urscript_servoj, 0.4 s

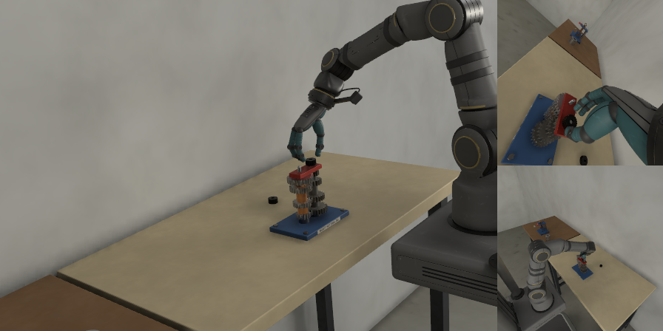R joints 19 9 14 108 39 58 -93, 449 64 166, -1 -1 -100, 37 93 -1, 31, tips 13 17 104, 20 61 105, 5 61 105. Torso joints 541. Base. Camera -443 1202 624, 66 -69 -31, -74 -66 -11
servoj([0.3325, 0.1549, 0.2468, 1.8897, 0.6814, 1.0198, -1.6266])
rq_move(157)
set_thumb([0.013, 0.017, 0.104])
set_index([0.020, 0.061, 0.105])
set_middle([0.005, 0.061, 0.105])
set_torso([0.541])
set_base([0.000, 0.000, 0.0000])

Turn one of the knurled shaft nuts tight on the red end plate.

servoj([0.2630, 0.5575, 0.3437, 1.3742, 0.3278, 1.6328, -2.2315])
set_thumb([0.012, 0.018, 0.104])
set_middle([0.005, 0.062, 0.105])
